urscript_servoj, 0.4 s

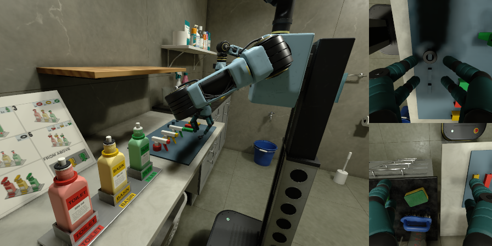R joints 154 90 -138 128 -80 103 129, 348 -349 254, 0 0 -100, 0 100 0, 112, tips 19 -66 131, 19 66 131, -19 66 131, -19 -66 131. L joints 57 25 -83 117 -120 96 90, 326 23 54, 0 1 -100, 100 4 0, 36, tips 19 26 131, 19 -26 131, -19 -25 131, -19 25 131. Torso joints 768. Base. Camera 70 795 376, 39 -86 -34, -90 -43 4
servoj([2.6920, 1.5681, -2.4108, 2.2265, -1.3948, 1.7918, 2.2473]) # right
rq_move(0) # right
set_thumb([0.019, -0.066, 0.131]) # right
set_index([0.019, 0.066, 0.131]) # right
set_middle([-0.019, 0.066, 0.131]) # right
set_ring([-0.019, -0.066, 0.131]) # right
servoj([0.9964, 0.4383, -1.4558, 2.0364, -2.0963, 1.6783, 1.5758]) # left
rq_move(174) # left
set_thumb([0.019, 0.026, 0.131]) # left
set_index([0.019, -0.026, 0.131]) # left
set_middle([-0.019, -0.025, 0.131]) # left
set_ring([-0.019, 0.025, 0.131]) # left
set_torso([0.768])
set_base([0.000, 0.000, 0.0000])

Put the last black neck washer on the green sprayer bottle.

servoj([2.6919, 1.5681, -2.4109, 2.2260, -1.3941, 1.7909, 2.2469]) # right
servoj([0.9913, 0.4280, -1.4619, 2.0282, -2.1087, 1.6674, 1.5787]) # left
set_middle([-0.019, -0.025, 0.130]) # left
